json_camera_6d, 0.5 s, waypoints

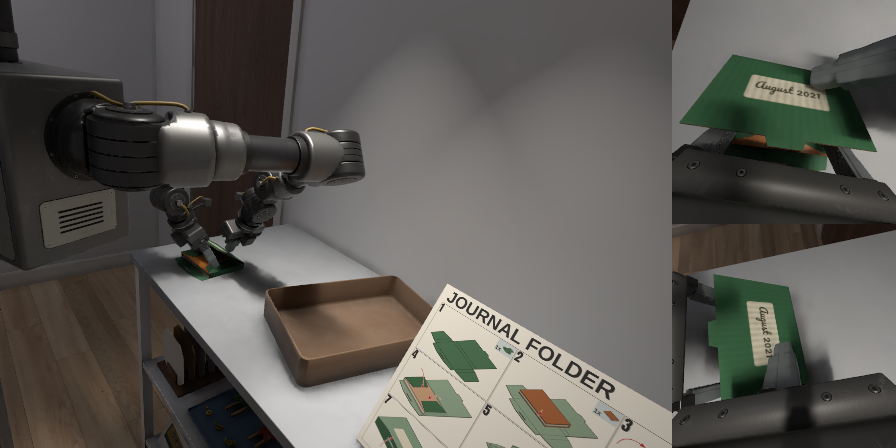R -308 68 1139, -53 57 63, 67 -17 72, 0. L -376 91 1122, 21 74 63, 69 34 -63, 101. Base. Camera 561, 14 -93 -35
{"right": {"position": [-0.308, 0.068, 1.139], "rotation": [-0.515, -0.806, 0.293, 0.673, -0.169, 0.720], "gripper": 0.000}, "left": {"position": [-0.376, 0.091, 1.122], "rotation": [0.690, -0.573, 0.441, 0.692, 0.345, -0.635], "gripper": 0.101}, "base": [0.000, 0.000, 0.000]}

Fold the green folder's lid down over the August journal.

{"right": {"position": [-0.308, 0.068, 1.139], "rotation": [-0.515, -0.806, 0.293, 0.672, -0.167, 0.721], "gripper": 0.000}, "left": {"position": [-0.378, 0.076, 1.116], "rotation": [0.663, -0.586, 0.465, 0.722, 0.338, -0.604], "gripper": 0.101}, "base": [0.000, 0.000, 0.000]}
